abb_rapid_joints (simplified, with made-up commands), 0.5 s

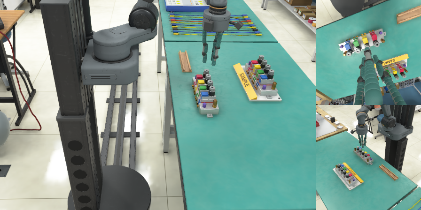R joints -40 49 10 125 -14 53 134, 452 59 170, 0 0 -100, -40 92 0, 31. Torso joints 801. Base. Camera 165 -1079 759, 5 81 -58, 100 -5 3
MoveAbsJ [-40.1,48.8,10.2,124.7,-14.1,52.8,134.0], v10, fine, tool0;
g_MoveTo 31.2;
Set_torso [800.8];
Set_base [0.0,0.0,0.0];

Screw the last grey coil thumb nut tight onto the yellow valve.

MoveAbsJ [-38.5,46.6,5.7,119.6,-17.7,64.7,130.9], v80, fine, tool0;
Set_base [0.0,0.1,0.0];
